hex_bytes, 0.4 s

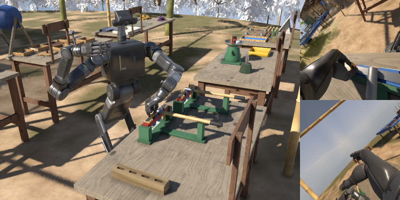R -241 361 1529, 96 1 29, 28 -28 -92, 96, tips 15 -12 123, 21 106 124, 4 106 125, -13 107 122, -28 104 102. L -11 802 1569, -2 100 1, 99 2 17, 4, tips 21 -33 124, 15 -60 126, 6 -45 63, -10 -43 56, -22 -42 51. Base. Camera 945, -1 41 91, 100 2 0

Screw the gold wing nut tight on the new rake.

8007FF80180080080000080080080080080080080080080080080080080080080080C7FD7FB80D7F33AEEBC83C8838207F4773826800800800800800800800800800800800800
